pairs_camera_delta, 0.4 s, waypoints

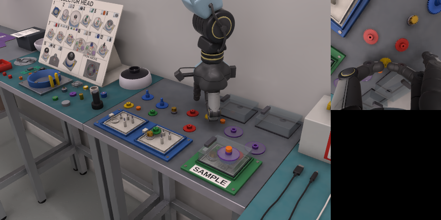R 134 11 984, 5 83 56, -3 -56 83, 6, tips 0 -16 158, 30 103 173, 0 13 160, -30 108 170. Camera 1348, -5 -85 -52

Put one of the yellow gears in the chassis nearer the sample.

position x=-55 y=-12 z=-46 rotation rx=+0.8 ry=+14.8 rz=+9.1 grip=-6 thumb thumb_x=+0 thumb_y=+5 thumb_z=-3 index index_x=+0 index_y=-6 index_z=+3 middle middle_x=+0 middle_y=-8 middle_z=-4 ring ring_x=+0 ring_y=-6 ring_z=+3
